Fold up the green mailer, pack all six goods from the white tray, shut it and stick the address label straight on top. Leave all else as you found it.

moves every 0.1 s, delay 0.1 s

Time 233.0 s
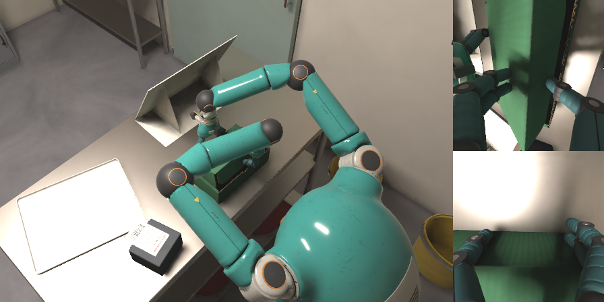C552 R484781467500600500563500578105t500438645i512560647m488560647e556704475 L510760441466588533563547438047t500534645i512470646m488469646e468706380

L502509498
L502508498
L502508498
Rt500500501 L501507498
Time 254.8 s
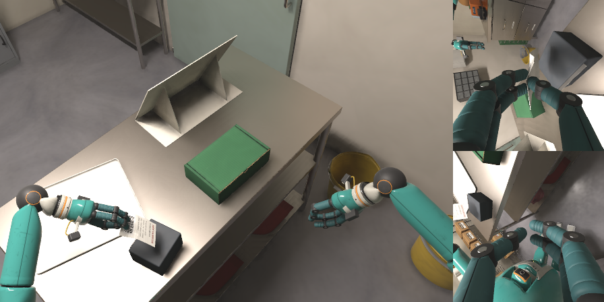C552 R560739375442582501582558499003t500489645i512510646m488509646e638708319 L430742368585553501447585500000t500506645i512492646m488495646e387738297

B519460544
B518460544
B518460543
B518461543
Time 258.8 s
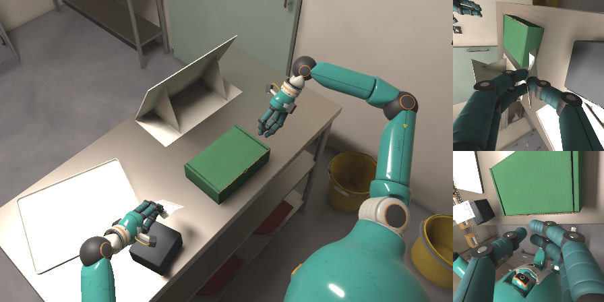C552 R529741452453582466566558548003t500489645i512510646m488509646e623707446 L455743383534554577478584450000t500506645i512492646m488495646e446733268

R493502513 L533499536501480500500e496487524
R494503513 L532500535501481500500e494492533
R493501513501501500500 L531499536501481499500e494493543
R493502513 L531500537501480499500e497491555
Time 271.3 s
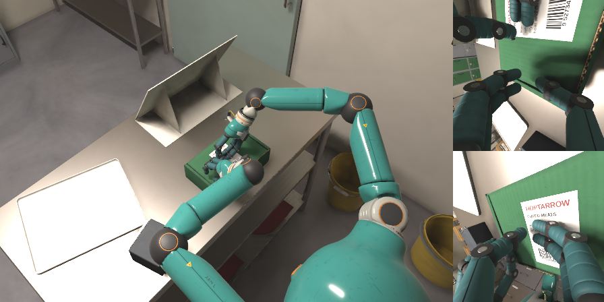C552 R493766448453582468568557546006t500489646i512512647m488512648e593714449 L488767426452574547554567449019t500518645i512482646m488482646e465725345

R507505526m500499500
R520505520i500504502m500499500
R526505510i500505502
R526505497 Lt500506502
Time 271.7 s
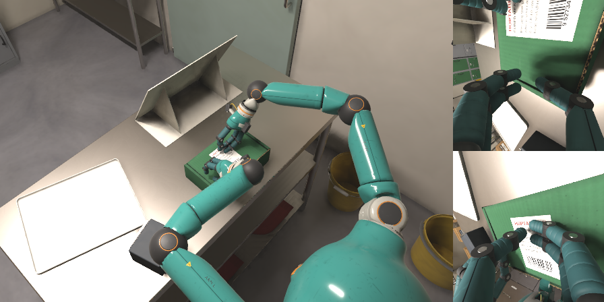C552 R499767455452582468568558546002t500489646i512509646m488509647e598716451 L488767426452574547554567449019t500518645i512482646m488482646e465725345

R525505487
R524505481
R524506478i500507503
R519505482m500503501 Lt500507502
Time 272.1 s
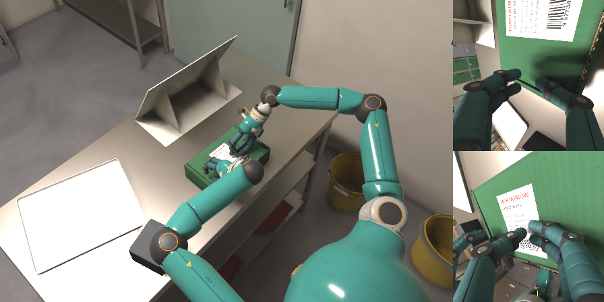C552 R509768448452582469568558546002t500489646i512508646m488508646e610715451 L488766426452574547554567449019t500518645i512482646m488482646e465725345

R511505491i500508503
Ri500509503m500504501
hold
Ri500510503
R503493502t500492500i500519503m500514501 L499492499t500517502i500491500m500491500
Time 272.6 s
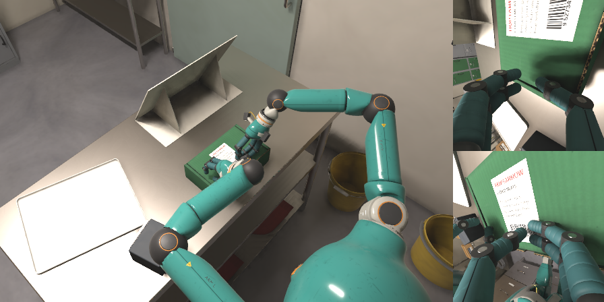C552 R512768446452582469568558546002t500489646i512508646m488508646e613714450 L488766426452574547554567449019t500519645i512482646m488482646e465725345

R506472505t500484500i500530501m500525500 L499473496t500528500i500483500m500483500
R514459513t500478500i500533499m500526500e510488495 L499461488t500529498i500481500m500481500e499478490
R527462521i500515498m500515500e517491494 L498465478t500510498e493477485
R535470528i500502499m500506500e521496495 L496473473t500498499m500493500
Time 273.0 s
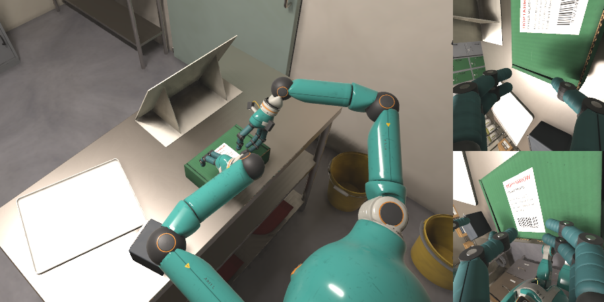C552 R518754451452582468568557546049t500469646i512538647m488533647e618711449 L488754421452574547554567449065t500547645i512465646m488465646e463717341

R537474530i500495500 L495476472t500493500
R537474531499499499500m500499500 L495475471t500495500
R537474530 L496476470e492484478
R537474530 L496476470e494476473
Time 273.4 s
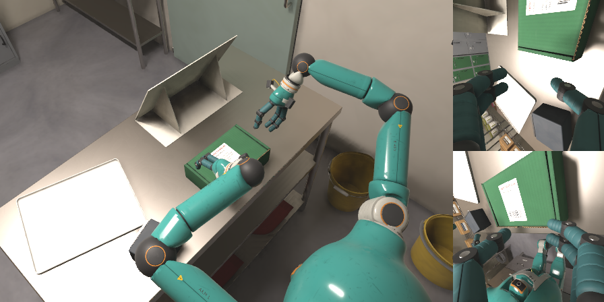C552 R534743465453582467568557546050t500466646i512534647m488533647e625711447 L486743408452574547554567449060t500540645i512462646m488462646e459711331

R537474529 L496476470e495477472
R529480522 L497482477e496486479
R513490511 L498491489
R502499503
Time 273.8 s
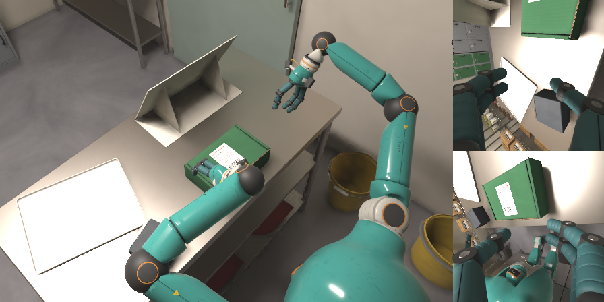C552 R546734474453582467568557546050t500466646i512534647m488533647e627710446 L485735398452574547554567449060t500540645i512462646m488462646e457704323

hold
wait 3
L500500499
L500499499
hold
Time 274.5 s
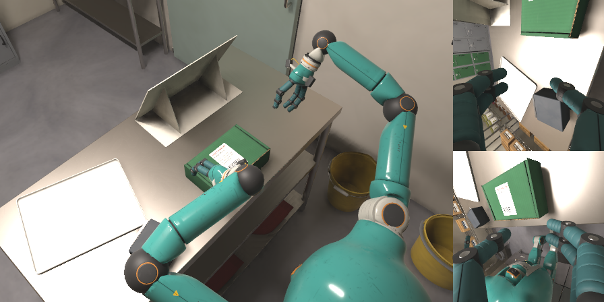C552 R546734474453582467568557546050t500466646i512534647m488533647e627710446 L484735398452574546554567449060t500540645i512462646m488462646e457704323

hold
hold
hold
hold
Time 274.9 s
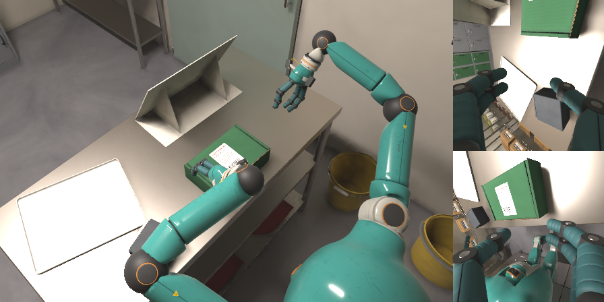C552 R546734474453582467568557546050t500466646i512534647m488533647e627710446 L484735398452574546554567449060t500540645i512462646m488462646e457704323

hold
hold
hold
hold
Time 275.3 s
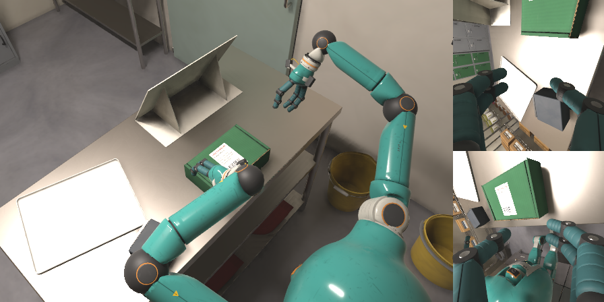C552 R546734474453582467568557546050t500466646i512534647m488533647e627710446 L484735398452574546554567449060t500540645i512462646m488462646e457704323

hold
hold
hold
hold
hold
hold
hold
hold
hold
R499500500
done
